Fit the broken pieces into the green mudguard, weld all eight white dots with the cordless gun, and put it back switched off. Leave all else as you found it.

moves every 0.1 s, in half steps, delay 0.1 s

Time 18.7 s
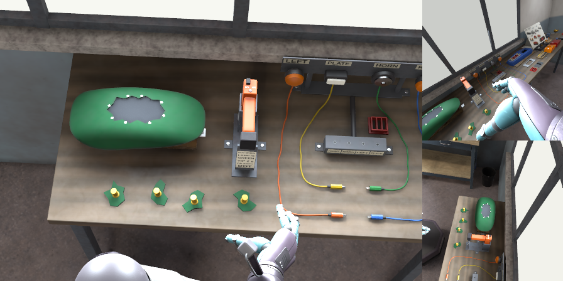C565 R523827358459566563586505551096t515488623i521606624m504606625r487607622l472604602e468725301

hold
Rm500498500
Ri498500500m500481499r500489501l500498501
Ri496500500m500456485r500458494l502476507
Ri495500500m502444462r502436467l506446496
Rm502458456r503448447l507438468
Ri498500500m502481468r502475456l504461454
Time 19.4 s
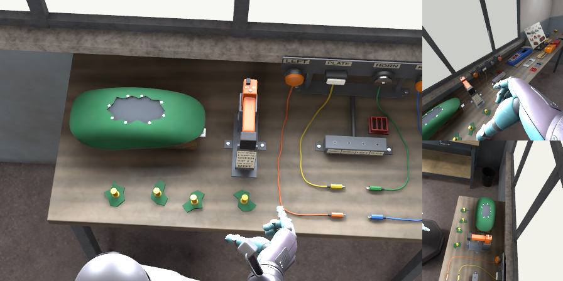C565 R523827358459566563586505551072t515488623i516604624m506545586r490540581l478542587e468725301

Rl502488462
Rm500499494l500500484
Rt500501500i499499500m500500495r500501495l501501494
R496502511500496500500t500511501i499489501
R492508527500490498500t500514501
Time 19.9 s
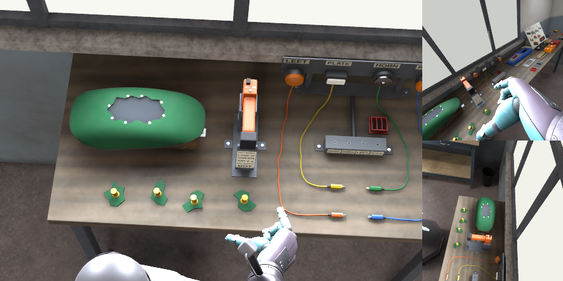C565 R523827359459566563586505551062t515494624i515598625m506543574r490540567l479539560e468725301

R481516562497478497500t500515501i500485501
R471528597497466495500t500513500i500487500
R460536630496454493500t500513500i501487500
R455542652496448491500t500513500i500488500
R450544664496444491500t500507500i500493500
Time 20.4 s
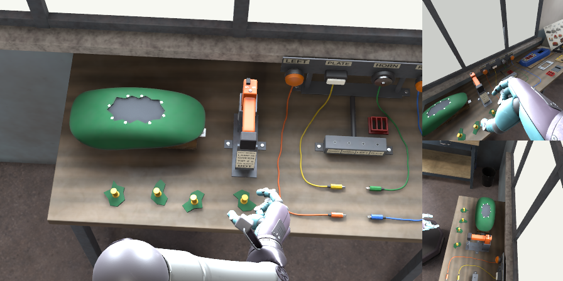C565 R517833379447569549570503571031t515515624i515579625m506543574r490540567l479539559e476729310

R448544666496442491500t501511499i501488499m500500499r500500498l500500499
R448544664498442490500t500502500i500496500m501500500r500500499l500499500
R449542660500444490500t500502500m500500501
R454538638500452490500t500506499i500493499m500501500l500500501
R463528607502464491500t501521495i502478494m500500497r500501498l500501498
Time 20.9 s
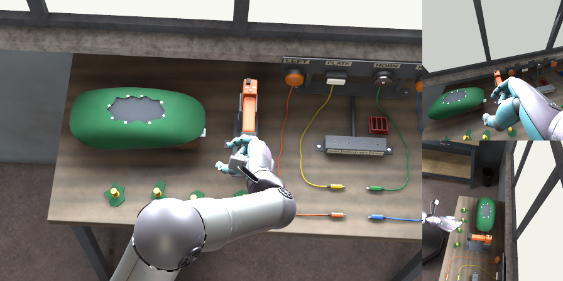C565 R508841407437573527542501591022t515520624i515572625m506543574r490540566l479539559e487739328

R475518567501478496500t500505499i500494499m500500499r500501500l500501500
R485508534501488498500t499494502i499509502m500500501r500500501
Rt499488503
hold
hold
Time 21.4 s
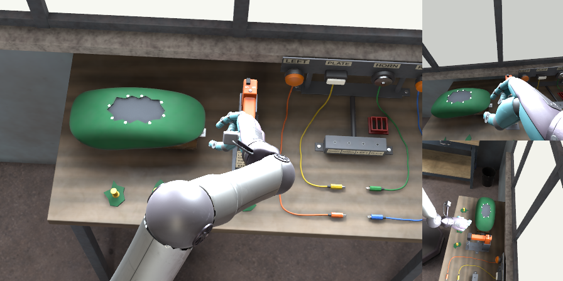C565 R505843416436574521532500595022t515521625i515573626m506544574r490540566l478540559e488743334

Rt500499500
hold
hold
R499498496
hold
R499496496
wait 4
R500500498e519502483
